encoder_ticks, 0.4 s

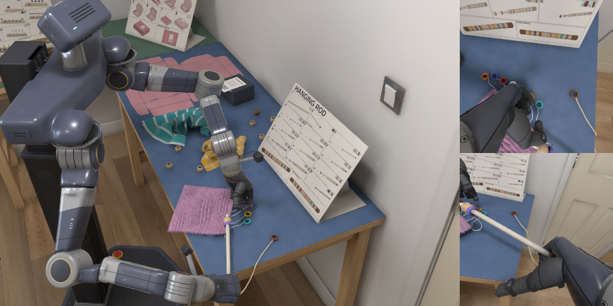R joints 88 43 -80 80 83 -64 -28, 463 -341 778, -4 42 -91, 97 23 6, 36, tips 60 -13 115, 21 42 62, 5 33 87, -10 37 59, -15 24 69. L joints 7 74 -92 78 63 -75 147, 500 -90 838, 1 -66 -75, -38 -70 61, 19, tips 16 -23 107, 17 -71 108, 6 -44 74, -10 -41 66, -22 -39 59. Torso joints 542. Base. Camera 560 -1169 1953, -7 77 -63, 100 7 -2
3052,2539,1141,2958,2988,1323,1725,36,60,-13,115,21,42,62,5,33,87,-10,37,59,-15,24,69,2125,2889,1004,2934,2764,1197,3720,19,16,-23,107,17,-71,108,6,-44,74,-10,-41,66,-22,-39,59,542,0,0,2048

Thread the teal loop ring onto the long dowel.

3052,2539,1141,2959,2988,1323,1725,36,60,-13,116,21,42,62,5,33,88,-11,40,57,-13,24,68,1984,2936,964,2805,2771,1077,3671,19,16,-23,106,16,-71,108,6,-44,74,-10,-41,65,-22,-39,59,542,0,0,2048
